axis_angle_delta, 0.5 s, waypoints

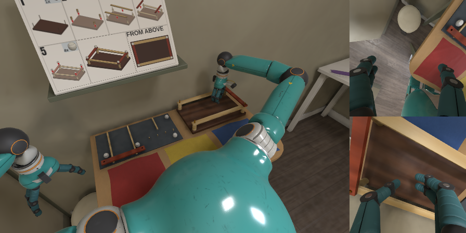R 459 -476 97, 0 -1 -100, -33 95 -1, 30, tips 0 -24 145, 12 23 147, -12 23 147. L 331 329 184, 0 -1 -100, 34 -94 1, 126, tips 0 75 145, 12 -74 147, -12 -74 147. Base. Camera -74 147 719, 61 -38 -69, -55 -84 -3

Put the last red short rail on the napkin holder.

right position: 1.7 10.4 -1.4; rotation: 0.01 0.02 1.00 32.9; gripper: 3.1; thumb: 0.0 0.0 0.0; index: 0.0 0.0 0.0; middle: 0.0 0.0 0.0
left position: 0.0 0.0 0.0
base: 0.0 0.0 0.0
